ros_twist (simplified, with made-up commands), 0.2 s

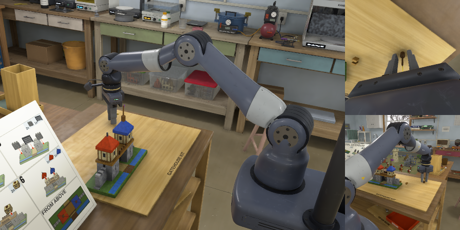R 693 -96 30, -1 0 -100, 73 -68 -1, 27. Base. Camera 119 879 622, 29 -85 -45, -93 -35 7

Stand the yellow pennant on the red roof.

twist: {linear: {x: 0.002, y: 0.003, z: -0.022}, angular: {x: 0.00, y: 0.00, z: 0.00}}
gripper: {position: 0.020}
cmd_vel: {linear: {x: 0.000, y: 0.000}, angular: {z: 0.00}}
